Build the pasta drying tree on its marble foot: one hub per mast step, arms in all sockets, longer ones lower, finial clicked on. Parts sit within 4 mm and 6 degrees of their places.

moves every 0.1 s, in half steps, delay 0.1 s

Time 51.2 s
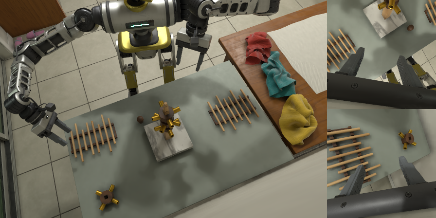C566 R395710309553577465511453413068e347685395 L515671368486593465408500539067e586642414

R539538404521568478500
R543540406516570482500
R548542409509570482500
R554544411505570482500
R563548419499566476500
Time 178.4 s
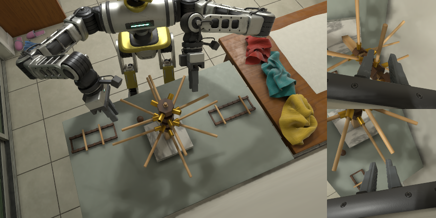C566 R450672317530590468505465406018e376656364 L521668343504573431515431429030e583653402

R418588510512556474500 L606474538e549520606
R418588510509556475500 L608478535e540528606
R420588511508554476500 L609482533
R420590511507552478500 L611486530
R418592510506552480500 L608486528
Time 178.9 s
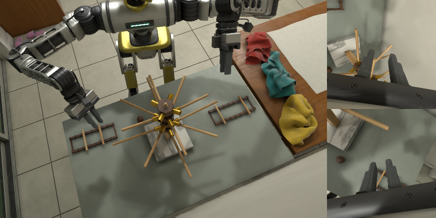C566 R430694320532586460453478415018e353670382 L547661353504572431515431429030e595659431

R418590510503550481500 L599488527
R419590513500546481500 L580490522
R420590514497544482500 L557494515
R425588514495538485500 L533496507
R434582515496530488500
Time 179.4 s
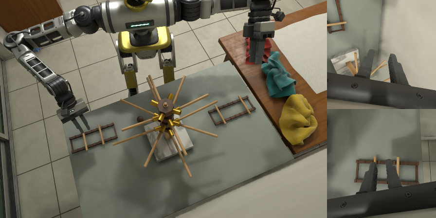C566 R405722323526581447414495449018e341673404 L574658361504573431515432428030e596664448

R450568511496522491500
R468550506496514495500
R485530502497506498500
R496512500
hold
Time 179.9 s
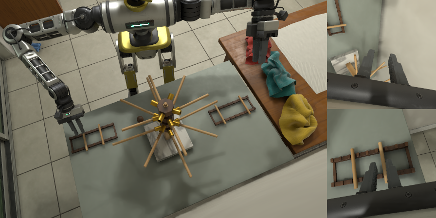C566 R393738326522577440406500466018e339671412 L575658361504573431515432429030e596665449

R500500500
hold
R500510496
R505528489
R508544484500502500500
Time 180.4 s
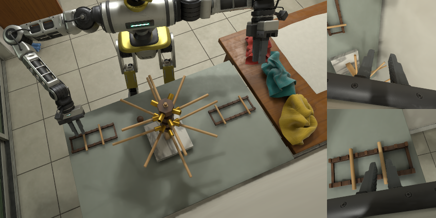C566 R393739325522577440406500466018e339672411 L575658361504573431515432429030e596665449

R509548482
R505542484
R503530488
R502518494
R501506498
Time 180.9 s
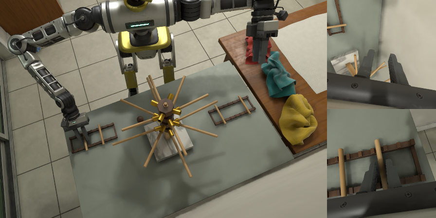C566 R395751321522577439406500466018e341678405 L575658361504573431515432429030e596665449

hold
hold
R500500500500500500481
hold
hold
hold
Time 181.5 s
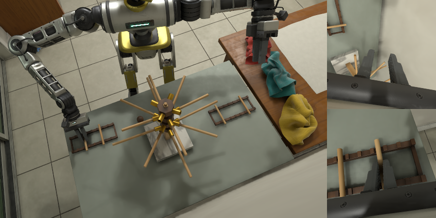C566 R395751321521577439406500466008e342679405 L575658361504573431515432429030e596665449

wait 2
R500482500
R503462499
R514444500500494500500
R529432502498484499500
R554420504500474500500
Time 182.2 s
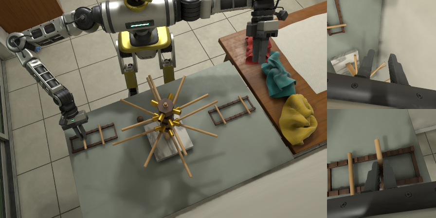C566 R397742321524576440407500463008e341676406 L575658361505573431515432429030e596665449

R574414506502466501500
R585410508504464500500e508490469
R585410511506464502500
R583408515508464503500
R581408518510466504500
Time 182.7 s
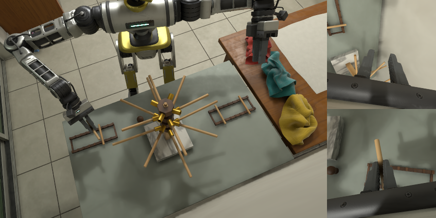C566 R416720323538578451421500439008e343673400 L575658361505573431515432429030e596665449

R578408519511468505500
R578408519510470504500
R575406519508472505500
R573406523507474507500e556460429 Le500500500
R574408525506478506500
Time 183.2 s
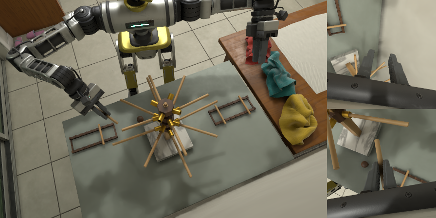C566 R437694328547584471443504418008e353670381 L575658361505573431515432429030e596665449

R574408525503480507500
R574410525502482508500
R574418525500486507500
R568438517498492506500
R557462507497496505500
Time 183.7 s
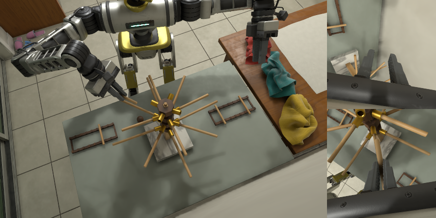C566 R460668336544588482460502409008e373655366 L575658361505573431515432429030e596665449

R544486497496498502500 L500500500
R532500490
R517502492
hold
hold
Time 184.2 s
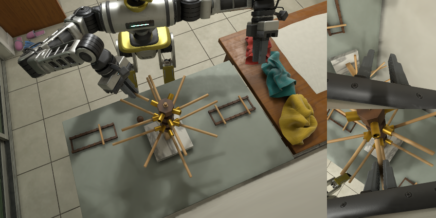C566 R469665336543588482461500408008e383650361 L575658361505573431515432429030e596665449

R500502500
hold
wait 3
R501500498
R505500496
R509502494
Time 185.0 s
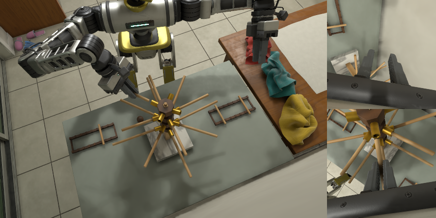C566 R469665335543588481461500408008e383651361 L575658361505573431515432429030e596665449

R510502495
R510502495
R509502496
R509502496
R510502495
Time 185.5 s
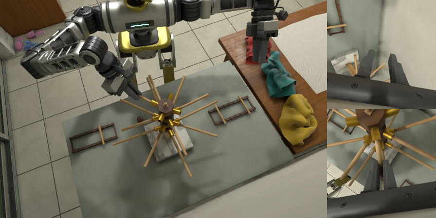C566 R471665334543588481461500408008e386650360 L575658361505573431515432429030e596665449

R510502495
R509502496
R509502496
R512502496
R512502496
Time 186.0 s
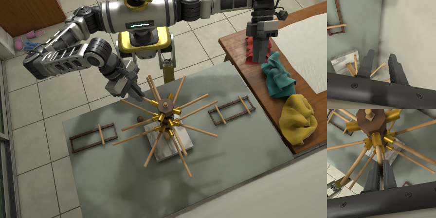C566 R474666333543588481461500408008e388650359 L575658361505573431515432429030e596665449

R509502496
R508502495
R508502495
R507502497
hold
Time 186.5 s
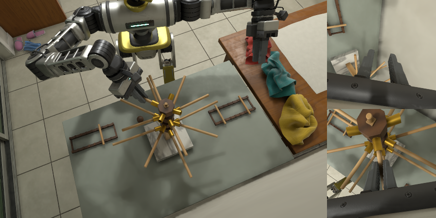C566 R477667332543588481461500408008e391650359 L575658361505573431515432429030e596665449

hold
R500502500502500501500
hold
hold
R500502500500500500521
hold
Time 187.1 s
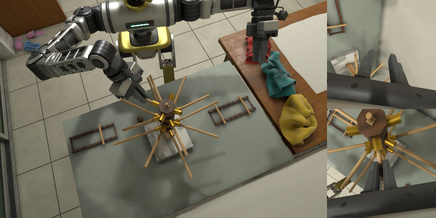C566 R477667332543588482461500408008e391650359 L575658361504573431515432429030e596665449

hold
R500498500
R496488502
R487472506
R477458507500502500500
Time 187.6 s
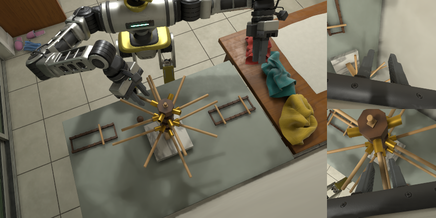C566 R477667332543588482461500408029e391650359 L575658361505573431515432429030e596665449

R471450505500504500500
R459458491504512498500
R440478464505528496500
R423508446506538499489
R410542443506540506500
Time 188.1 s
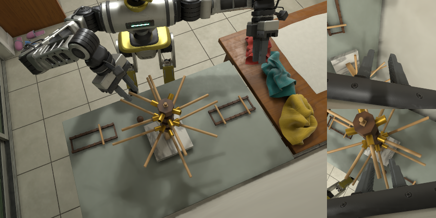C566 R468656331543588480454502411029e386646362 L575658361504573431515432429030e596665449

R411570451506538509500e448524519
R415588466507534511500
R420598480510528514500
R427604492513524513500
R433608501513524513500
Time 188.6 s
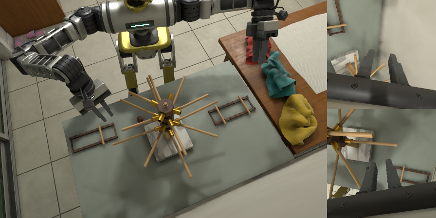C566 R443675318526593473424503435018e372654366 L575658361504573431515432429030e596665449

R439612507513522513500
R442614513514520511500
R445614520517518511500
R450614523519518512500
R452614527519516512500
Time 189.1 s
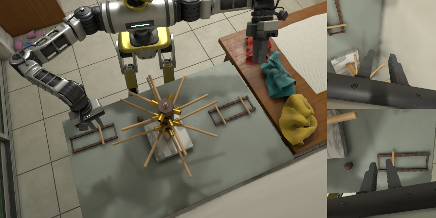C566 R426706320511598483412501452018e363665372 L575658361504573431515432429030e596665449

R459610528518516509500e487530513
R463604529516514508500e491526511
R471584524513510506500
R482560517510508504500
R492534509505504503500
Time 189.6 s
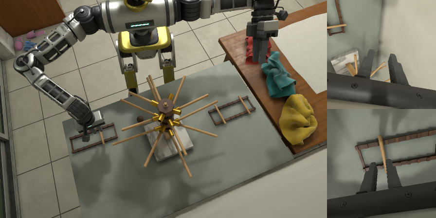C566 R415733327501600497407500463018e359674375 L575658361504573431515432429030e596665449

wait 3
R500500500
hold
hold
R500498500
hold
hold
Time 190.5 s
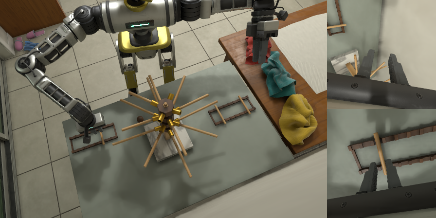C566 R414739329500600500406500466018e360676375 L575658361504573431515432429030e596665449

hold
R500520500
R500542500
R500552500
R500550500
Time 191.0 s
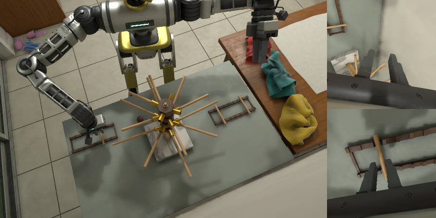C566 R414745329500600500406500466018e360677375 L575658361504573431515432429030e596665449

R502540501498500499500
R500526500
R500512500
R500504500
hold
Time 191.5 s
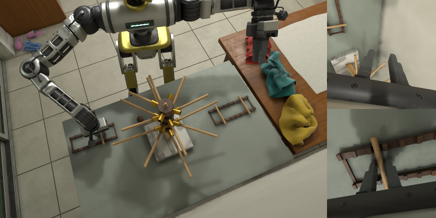C566 R414753329500600500406500466018e361681375 L575658361504573431515432429030e596665449

R499500502500500500481
hold
hold
hold
hold
hold
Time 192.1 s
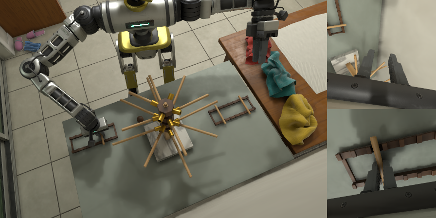C566 R414753329500600500406500466008e361681375 L575658361504573431515432429030e596665449

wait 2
R501480498
R501458498
R503440495494498491500
R508424491487496483500
R518402483479496473500
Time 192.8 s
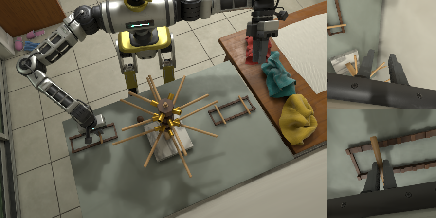C566 R414743328505600496406503465008e359678376 L575658361504573431515432428030e596665449

R527386477476496466500
R533380474476496463500e476470527
R538378474477500465500e484470518
R544380471481504469500e496474502
R550382470484508473500
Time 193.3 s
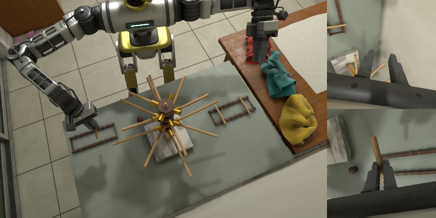C566 R423711321535590476411524461008e352670384 L575658361505573431515432428030e596665449

R557386470489512476500
R562390466492516479500
R568396463496520481500
R575404460499524483500
R584416456503528483500
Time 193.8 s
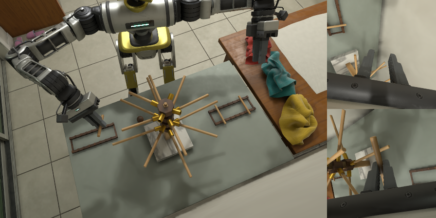C566 R440680312548579463413539471008e359663375 L575658361505573431515432429030e596665449

R592426452508530484500
R599440449511530483500
R602456446512530481500e599462456
R605478446515528476500e595474465
R602494451516524475500e591492472
